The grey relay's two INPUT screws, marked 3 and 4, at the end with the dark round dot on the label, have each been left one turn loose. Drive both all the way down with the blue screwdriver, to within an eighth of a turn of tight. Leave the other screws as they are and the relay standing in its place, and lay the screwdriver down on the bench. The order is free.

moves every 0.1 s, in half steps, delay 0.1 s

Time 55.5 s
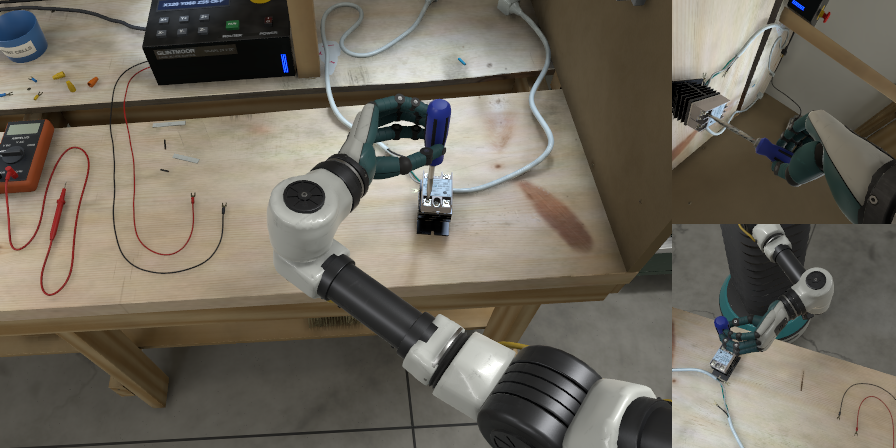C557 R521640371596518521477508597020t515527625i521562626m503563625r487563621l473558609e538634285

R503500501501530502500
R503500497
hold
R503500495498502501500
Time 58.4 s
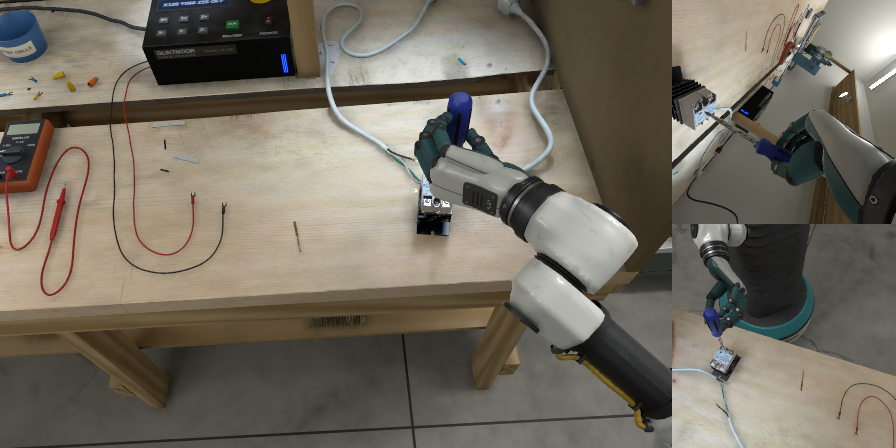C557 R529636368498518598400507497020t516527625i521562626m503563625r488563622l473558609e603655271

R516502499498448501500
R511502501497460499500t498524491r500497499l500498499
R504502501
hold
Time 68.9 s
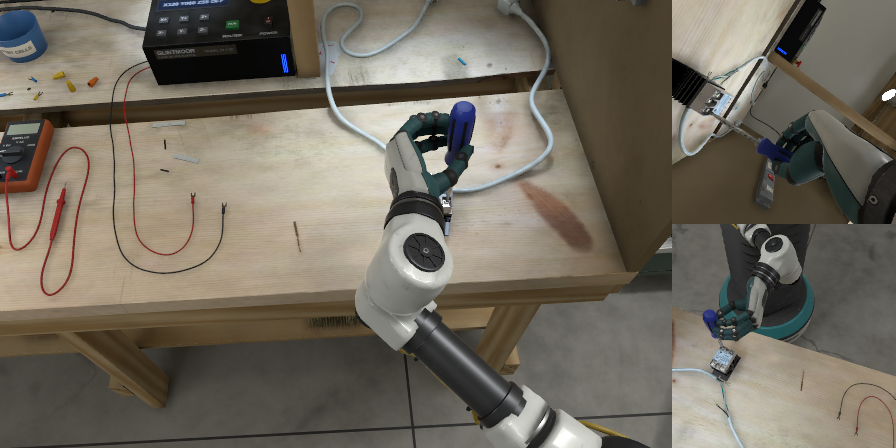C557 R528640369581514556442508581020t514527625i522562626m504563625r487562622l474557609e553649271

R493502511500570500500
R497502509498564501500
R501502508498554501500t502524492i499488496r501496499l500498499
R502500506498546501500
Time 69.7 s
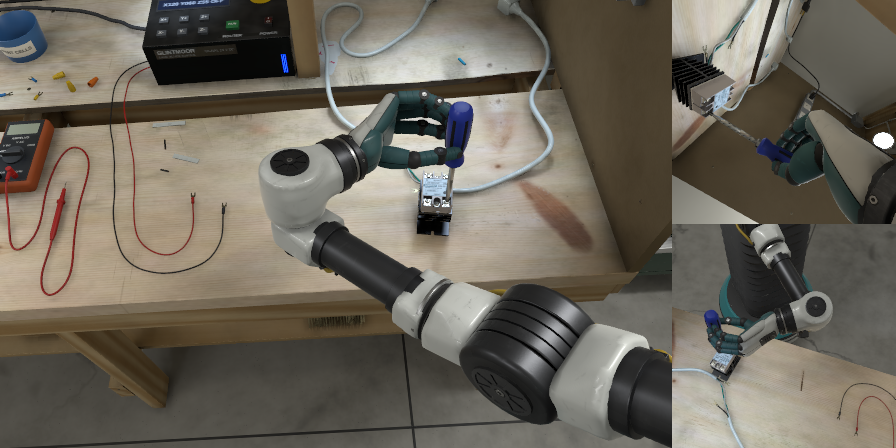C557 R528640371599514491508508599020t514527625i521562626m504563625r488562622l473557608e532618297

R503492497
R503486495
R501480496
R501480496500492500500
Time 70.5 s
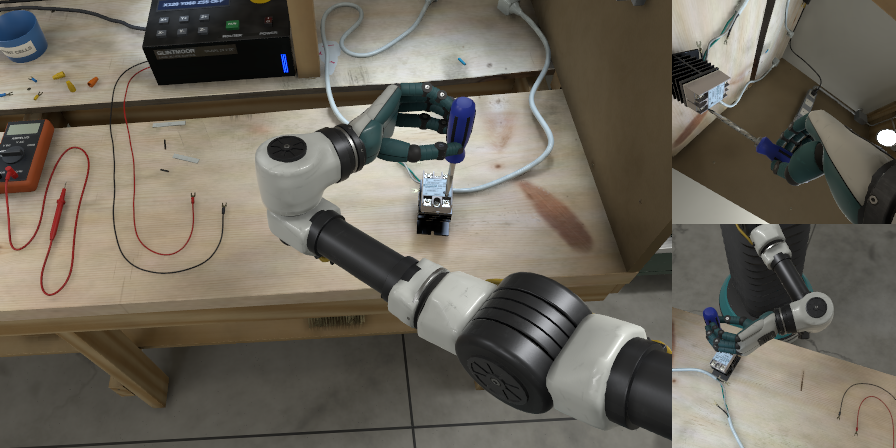C557 R528638371599515495504508600020t516527625i521562626m504563625r488561622l473556608e535624294

R502492487502452499500
R501492485502446499500
R503494482501436497500
R507496481499428498500
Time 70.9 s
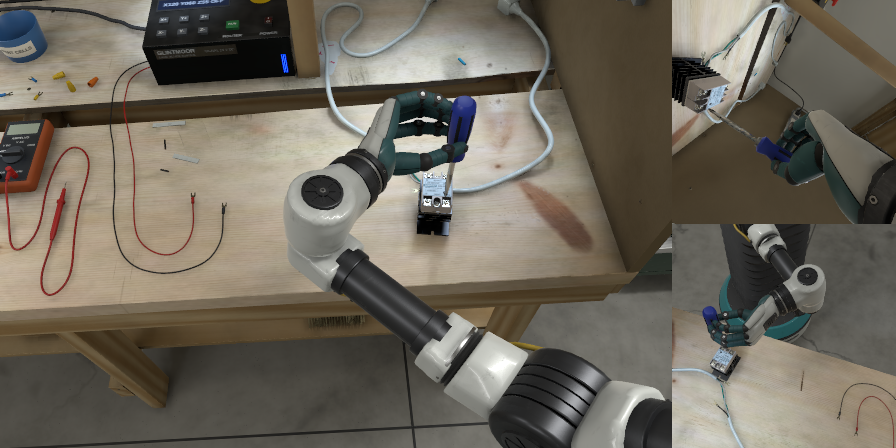C557 R528637370595515526473508596020t516527625i521562626m504563625r488561622l473556608e543640281

R509496482500420500500
R511494482500414500500
R514494483502414499500
R514492485502418499500
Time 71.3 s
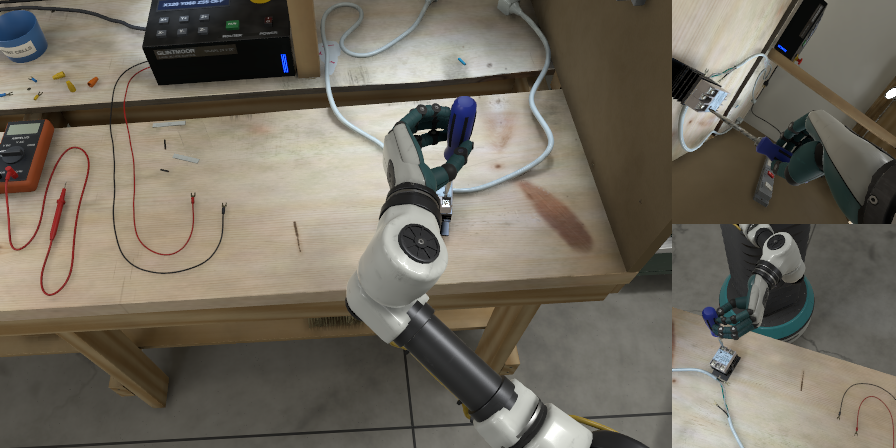C557 R528638369571515569430509571020t516527625i521562626m504563625r488561622l473556608e559653265

R515494489503422501500
R515494493503426501500
R513494494502428499500t499524492m501495498r500496498l501500500
R511496496500434500500
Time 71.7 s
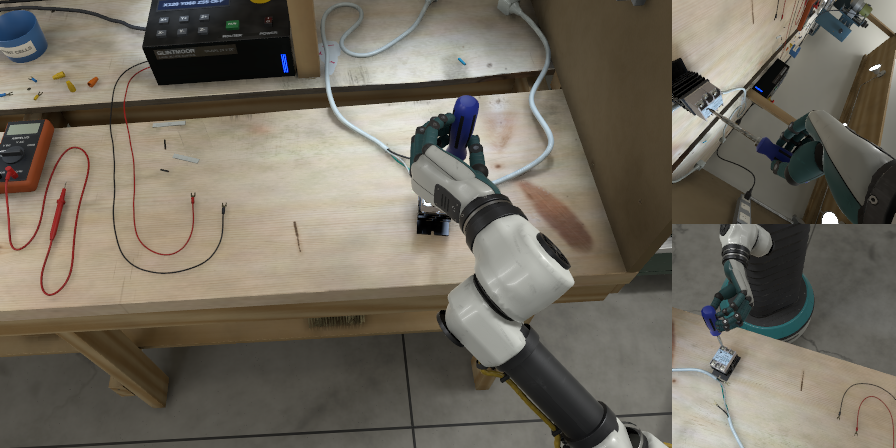C557 R530637368522514597403508521020t516527625i521562626m504563625r488561622l473556608e590659263

R510498497500438500500
R510500499498442501500
R510500499497446499500
R509500501497452499500
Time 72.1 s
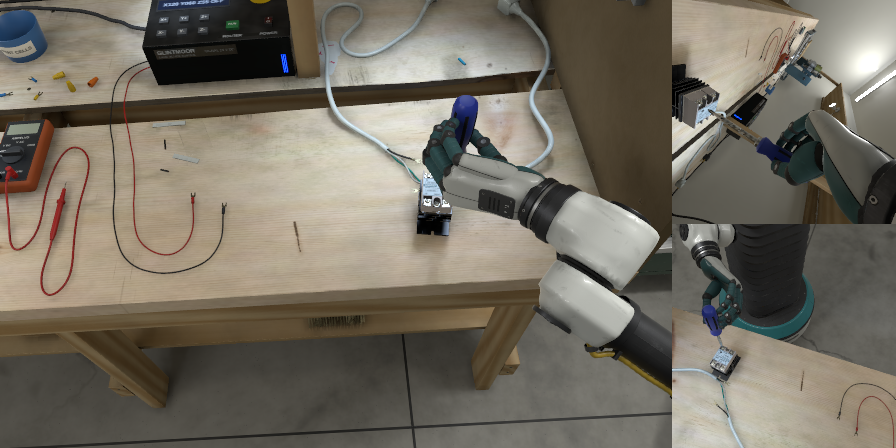C557 R530637367487513598401508486020t516527625i522562626m504563625r488561621l474556608e616651274

R505502503499468498500
R501502502500484500500
hold
hold
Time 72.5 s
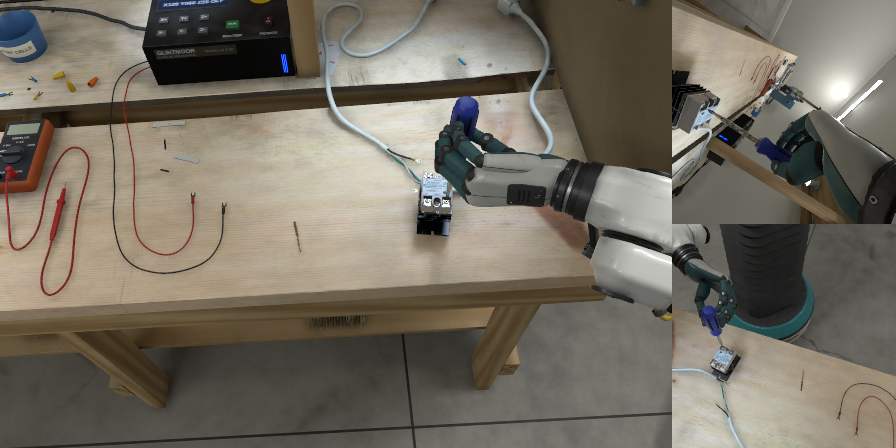C557 R531637367464514592407508463020t516527625i522562626m504563625r488561621l474556608e634635286

hold
hold
R498502501499500498500
R496506499499500496500
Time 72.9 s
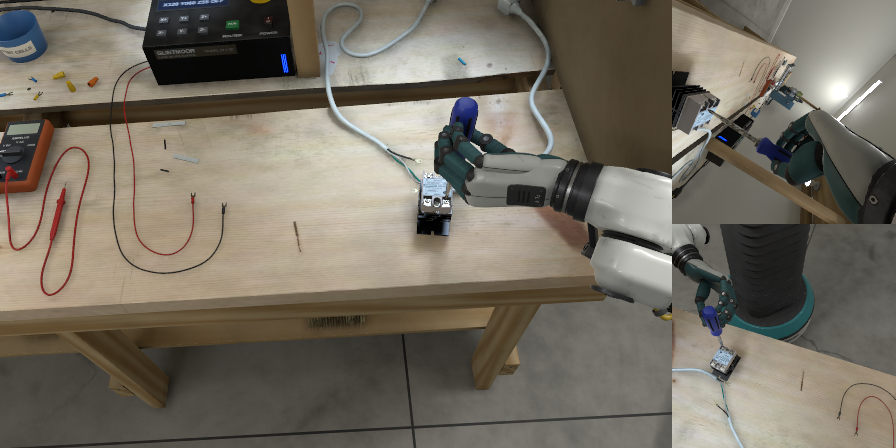C557 R531638367464514592408508463020t516527625i522562626m504563625r488561621l474556608e634634286

R496510499
R496508499
R497510499
R499508498
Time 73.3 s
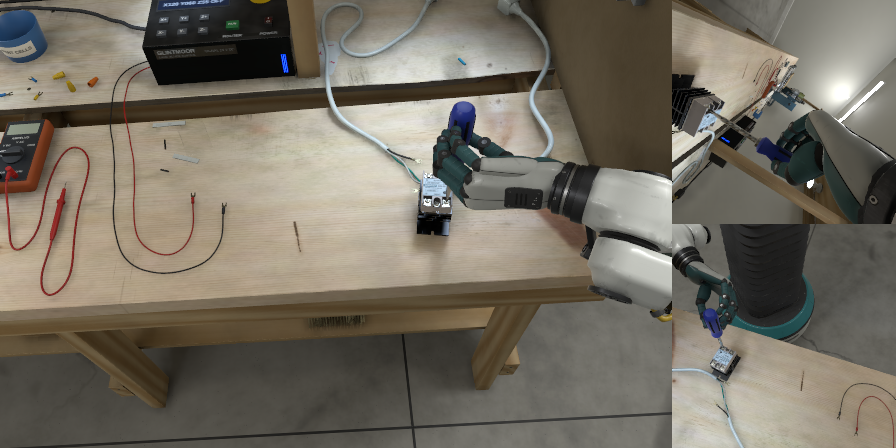C557 R531640367464515592408509463020t516527625i521562626m504563625r488561621l474556608e633636285

R500506500
hold
hold
R496504499499514498500
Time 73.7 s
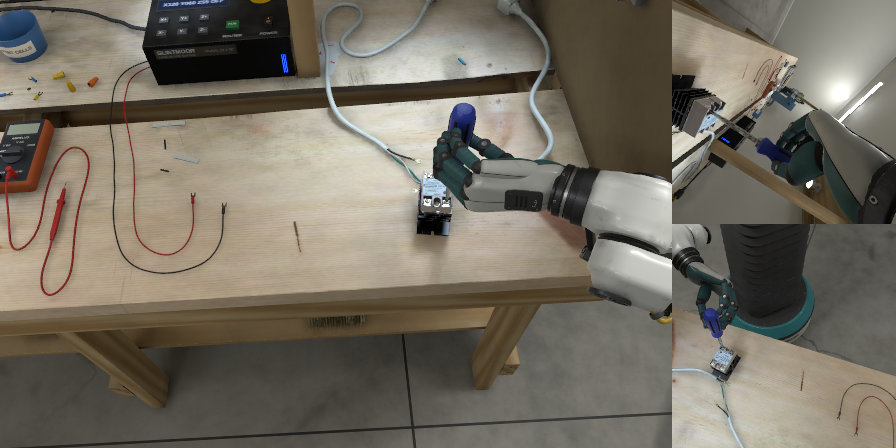C557 R531640367464515592408509463020t515528625i521562626m504563625r487561621l473556608e633636285

R492504501499530498500
R487504500498548501500l499501501
R485504499498556501500
R485504499499564498500
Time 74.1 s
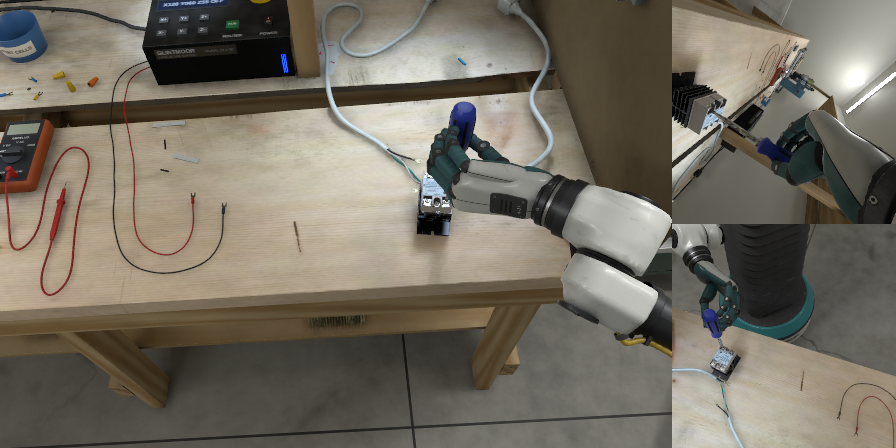C557 R530640367483515597402508482020t515528625i521562626m504563625r487561621l473557609e622647277

R484506501499568498500
R484506503499570498500
R485506505497570499500
R485506505497572499500
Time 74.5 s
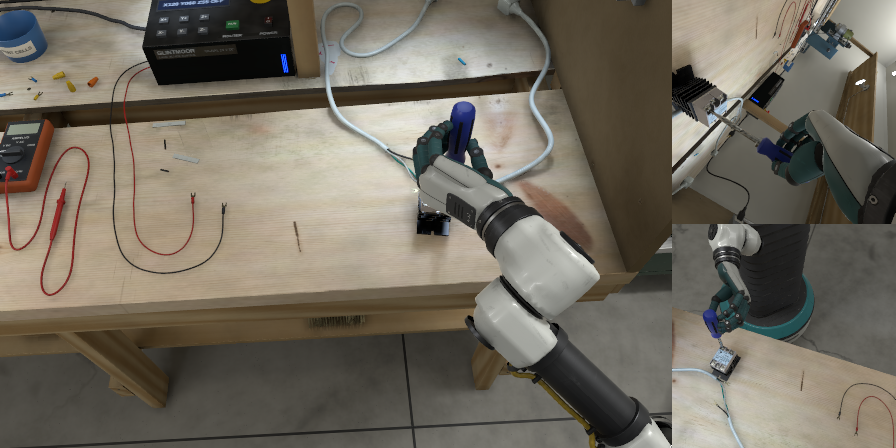C557 R529640368525515596403509524020t515528625i521562626m504563625r487561621l473557609e588659261

R485506507497572499500
R485506507499574498500
R486506509500574500500
R488506510500574500500
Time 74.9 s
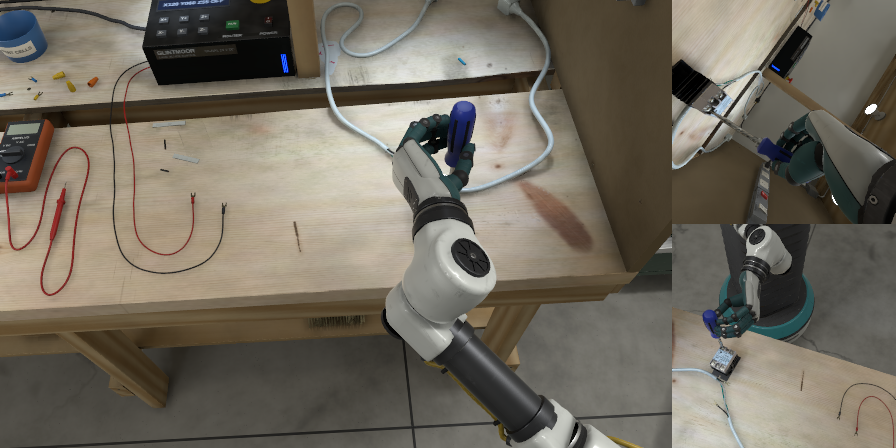C557 R529640369565515574424509565020t514528625i521562626m504563625r487561621l473557609e566656262

R491504511500574500500
R493504511500572500500
R495504510500570500500t502524491l500501500
R497504509498566501500
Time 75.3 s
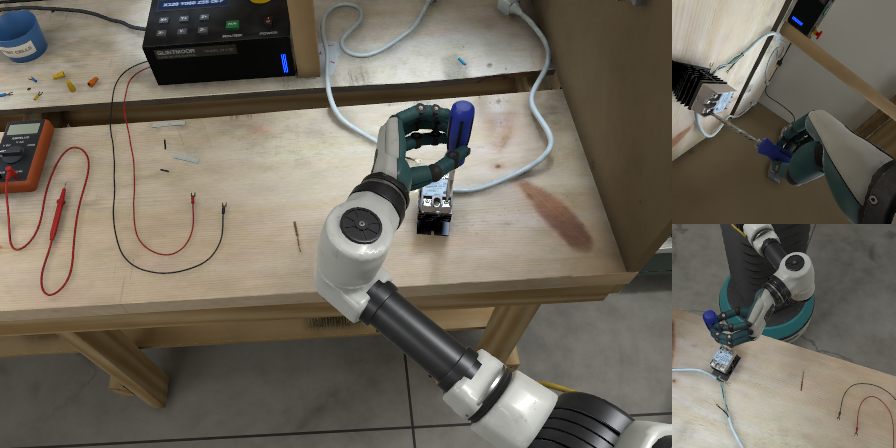C557 R528641370592515537462508592020t514528625i521562626m504563625r487562621l472558609e549646275

R499504509498556501500
R500504506498548501500
R501504504500542500500t503524492l500499499
R503502503500536500500
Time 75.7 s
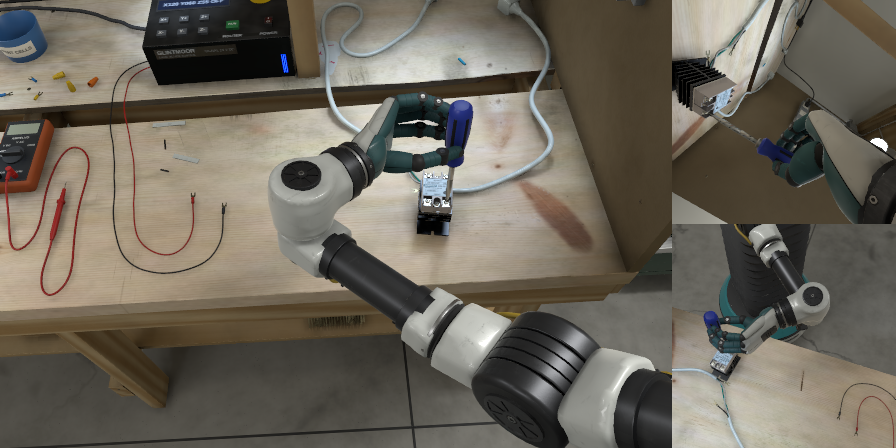C557 R528641371599514499500509600020t514528624i521562626m504563625r487562621l472558609e536626293

R503502501500530500500
R504502499499520503500
hold
hold
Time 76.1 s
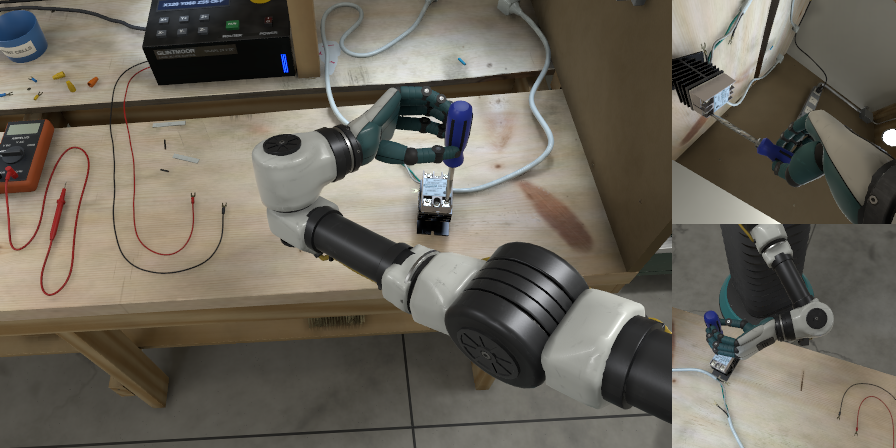C557 R528641371598514486513509599020t514527624i521562626m504563625r487562621l472558608e531614299

Rt504525492r501496499
hold
R501502496
R501494496
R501484496
R503468495
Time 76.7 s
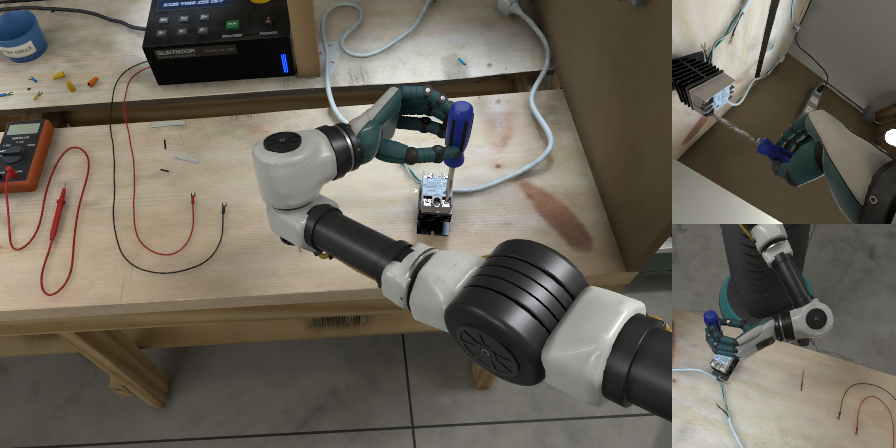C557 R528640371598515485513509599020t515527624i521562626m504563625r488562621l473557608e531613299

R503454501501500502500
R510456518499500515500
R515464539493500532500
R514474556491498549500
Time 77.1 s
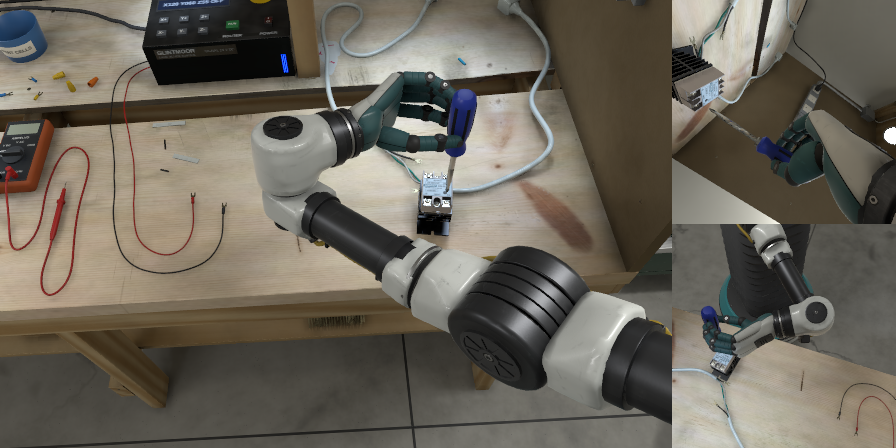C557 R528635372597518485513510599020t516528624i522563626m505563625r488561621l473557608e532615299

R507482561488496562500
R489498550491492570500
R470514531491492572500
R448536508491492572500
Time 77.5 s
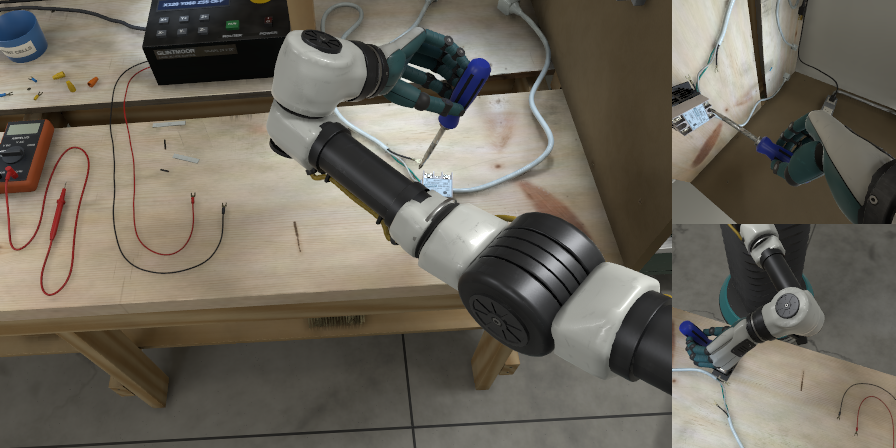C557 R529633383585551485505521598020t516528624i522563626m505563625r488561621l472557608e535611305

R433554494489494571500
R422574479488494569500
R416588468485494566500
R416596460482494562500
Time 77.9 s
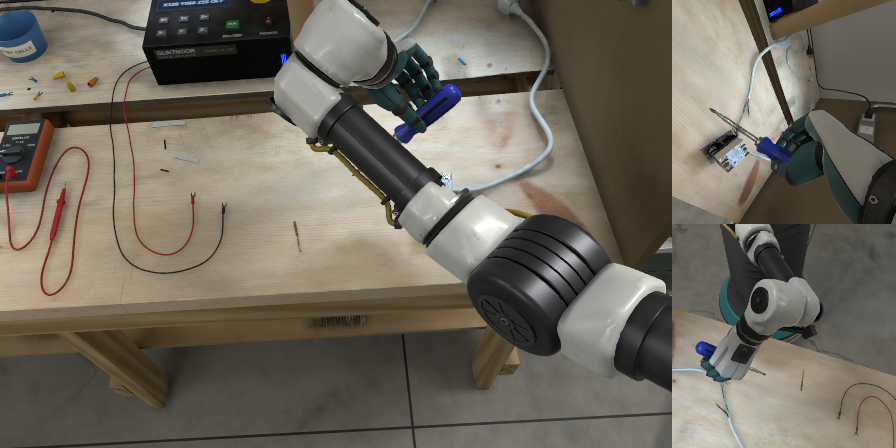C557 R516645384554582483490527596020t516528624i522563626m505563625r488561621l472557608e537614305

R420600458481494559500
R427608460480496557500
R437610466482498556500
R453596477485500551500t500524492i499487496
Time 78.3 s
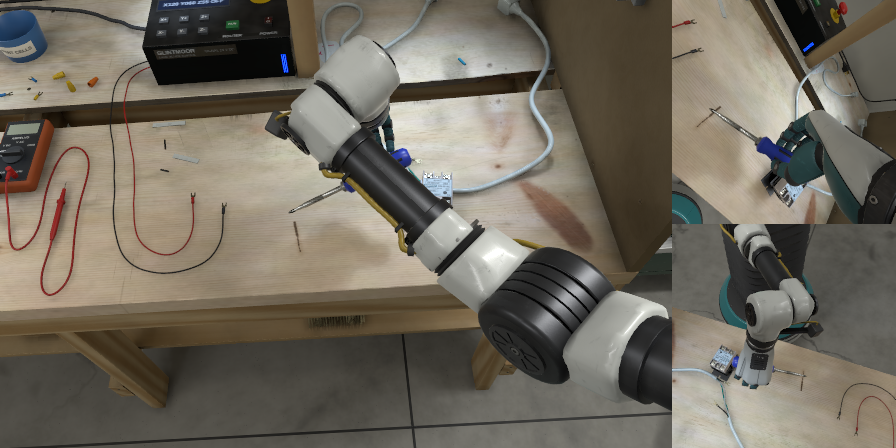C557 R498667376516595472473532591020t516528624i522563626m505563625r488561621l472557608e542625301

R469576489492502540500
R487554498497502522500
R497544497
R499530498501500502500
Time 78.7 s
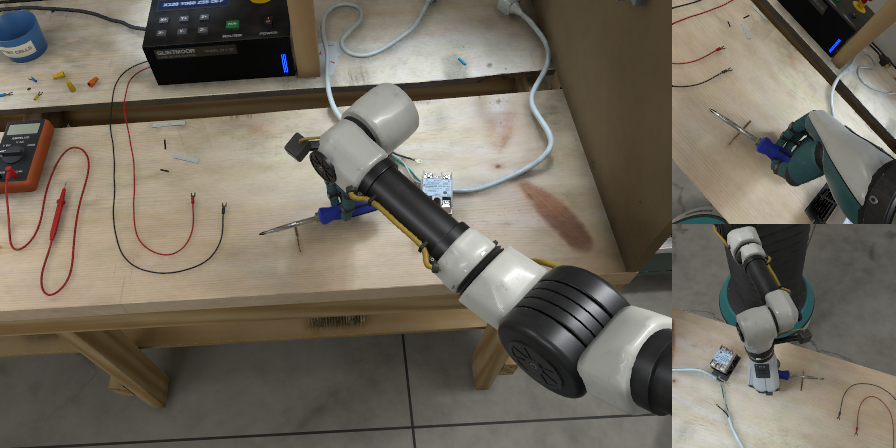C557 R491682374495594466467530589020t516528624i521563626m505563625r488561622l472557608e546629300

R501520497
hold
hold
R501496497
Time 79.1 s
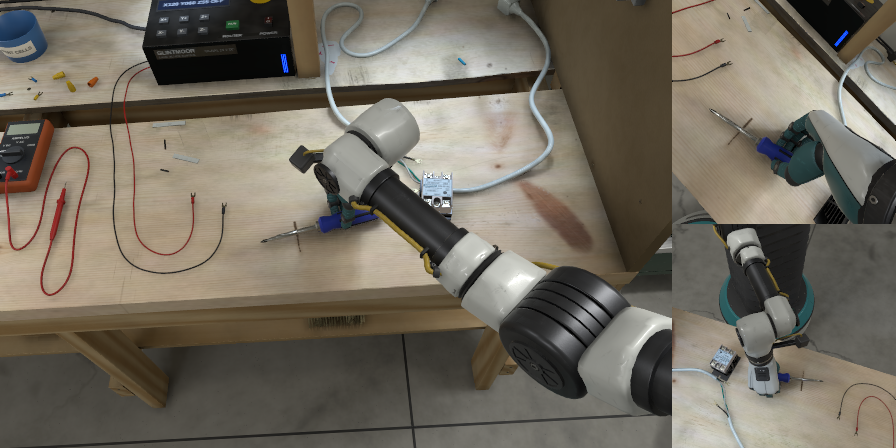C557 R491686374494594466466530589020t516528624i521563626m505563625r488561622l472557608e546629300

hold
hold
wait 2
R500494494
R502494493
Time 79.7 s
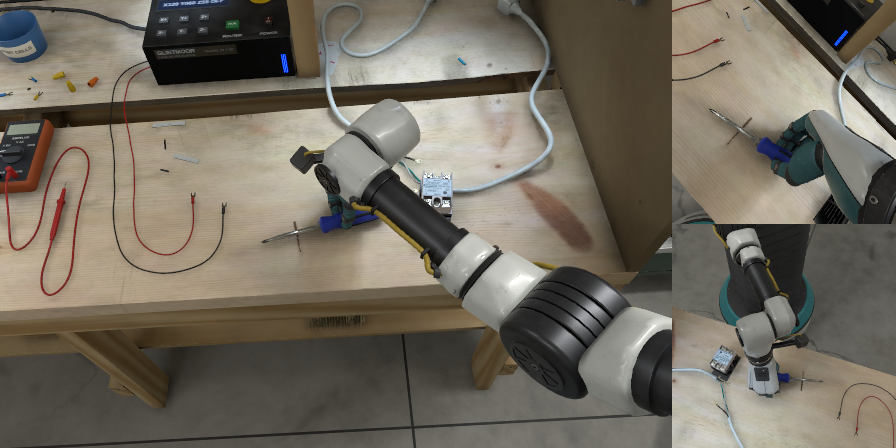C557 R492686374494594467467530589020t516528624i521563626m505563625r488561622l472557608e546629300

hold
hold
hold
Rt500519494i499489497m500495498
R499498498t500507498i500496499m500498499r500499500
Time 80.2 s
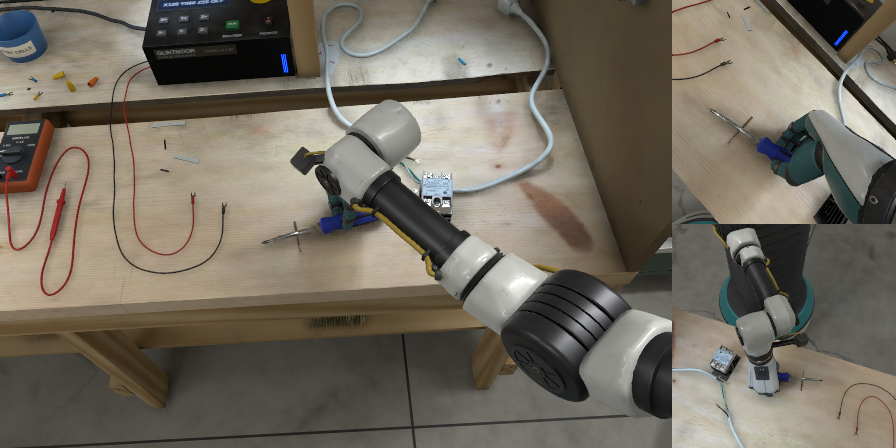C557 R492686373494594466467530589020t516528624i521563626m505563625r488561622l472557608e546629300

Rt500499500i500501500m500501500r500501500l500501500
Rt500497500i500503500m500503500r500503500l500503500
R501498496t500496500i500505500m500505500r500505500l500506500
Rt499486500i500517499m500515500r500514500l499521501
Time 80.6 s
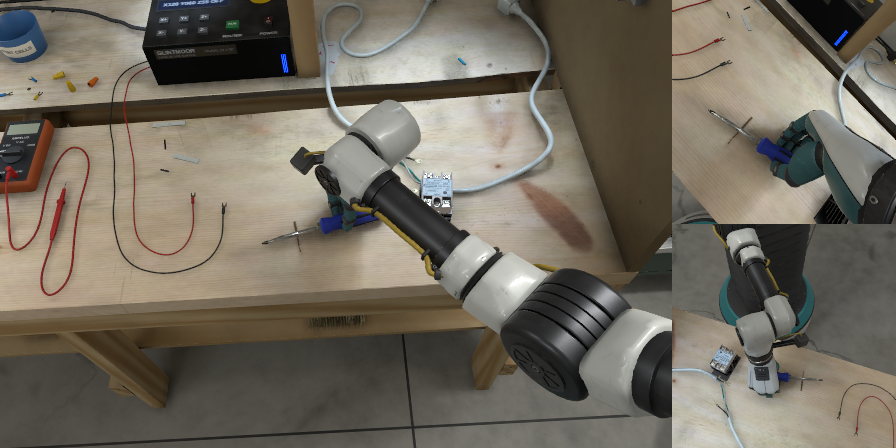C557 R492686373494594467467530589025t516525624i521565626m504565625r488563622l473559608e546629300

Rt499489500i500514499m500513500r500514500l500518501
R501494496t499493500i500509499m500511500r500511500l500513500
R501486496t500499500i500503500m500508501r500507500l501506500
R501470497i500499500r499505500l500503500
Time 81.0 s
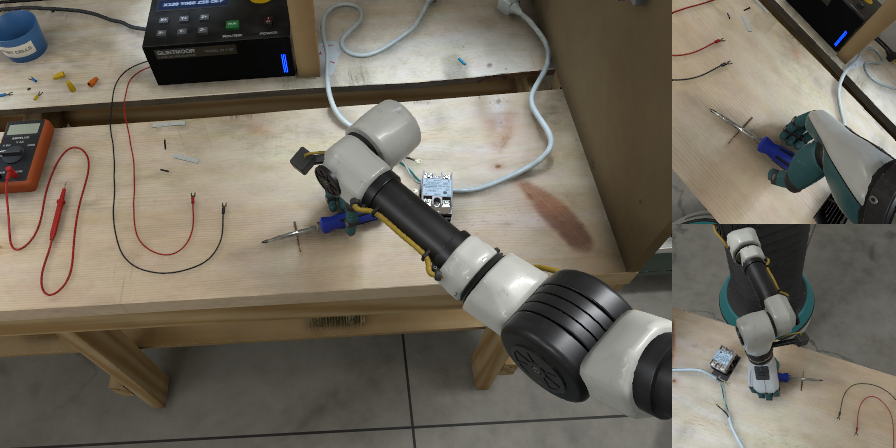C557 R492685373494594467467530589049t515514624i521579625m504578625r488578622l472579609e546629300

R501442496t500501500i500499500m499503500r499502500
R503416491m500499500r500499500
R507396483m500497500
R511390475
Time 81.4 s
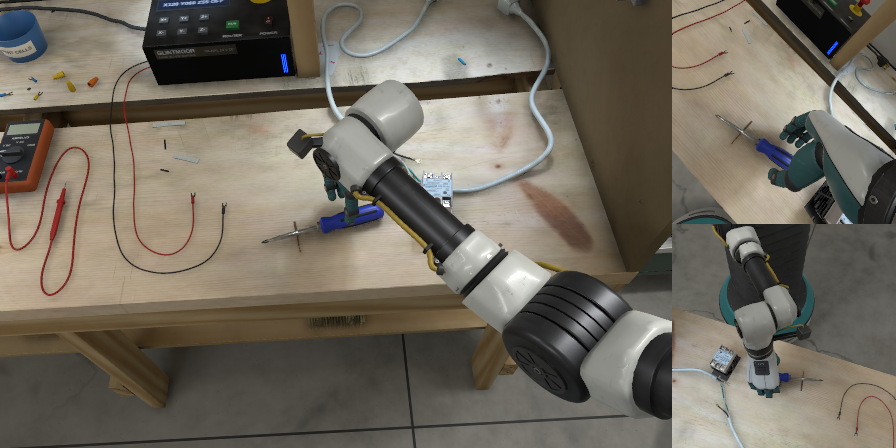C557 R492675372494594467467529590049t515515624i521578625m504580625r487580622l472581609e547630299

R512402473
R510424474
R507456481
hold
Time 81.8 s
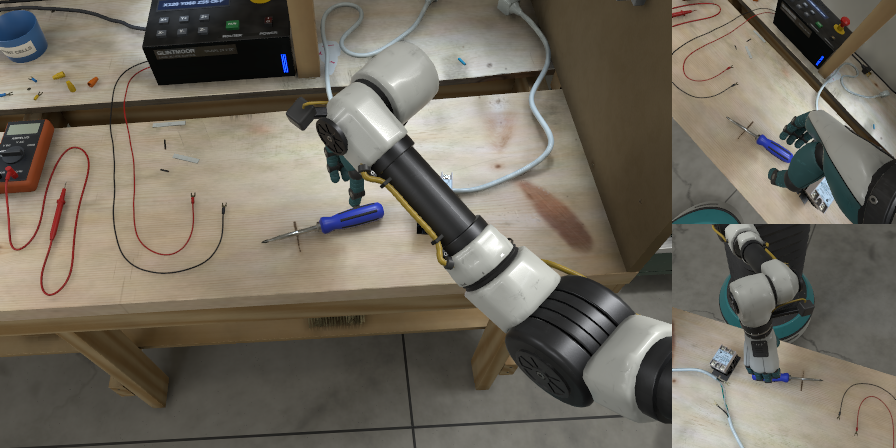C557 R494658368494594467467529590048t515515624i521578625m504578626r488579622l472581609e548631299

hold
R499496498
hold
hold
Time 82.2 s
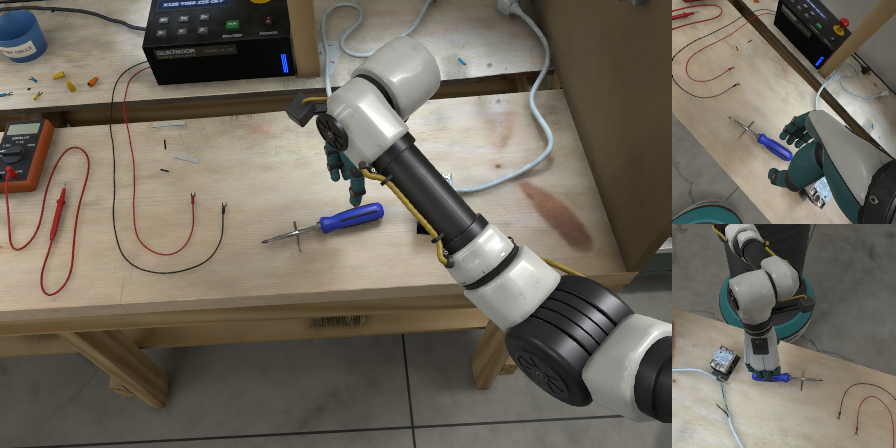C557 R494657368494594467467530589048t515515624i521578625m504578626r488579622l472581609e548631299

hold
hold
hold
hold
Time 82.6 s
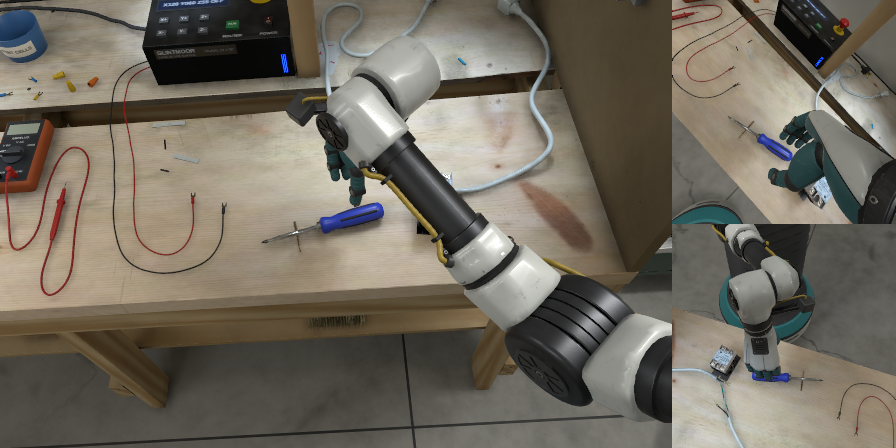C557 R494657368494594466467530589048t515515624i521578625m504578626r488579622l472581609e547631299

hold
hold
hold
hold
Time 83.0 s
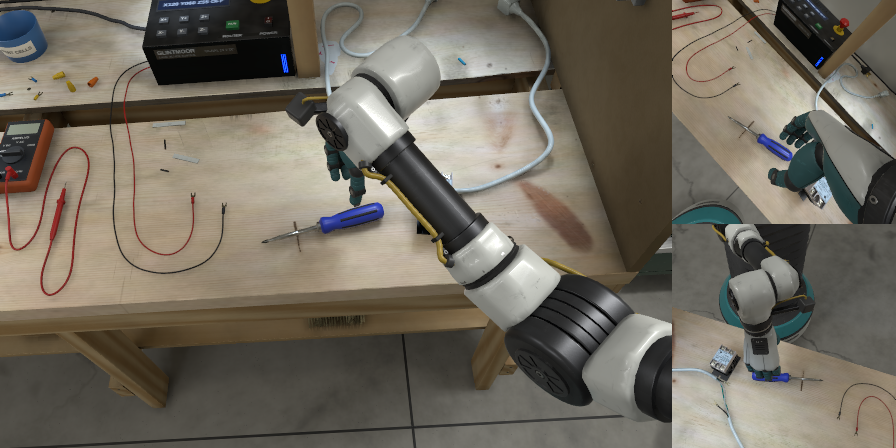C557 R494657368494594466467530589048t515515624i521578625m504578626r488579622l472581609e547631299

done
